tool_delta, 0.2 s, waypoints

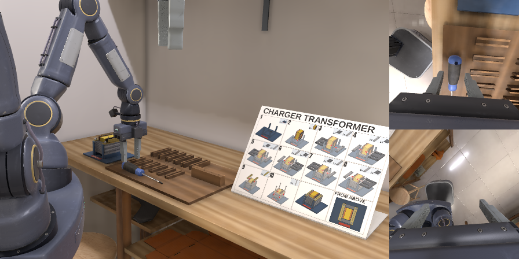R -39 12 614, 0 100 0, 20 0 -98, 110. L -210 426 1269, 0 100 0, 68 0 73, 46. Base. Camera 493, 1 25 97, 100 -3 0

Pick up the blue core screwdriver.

R500500500 L499500527500500500500 B500500500
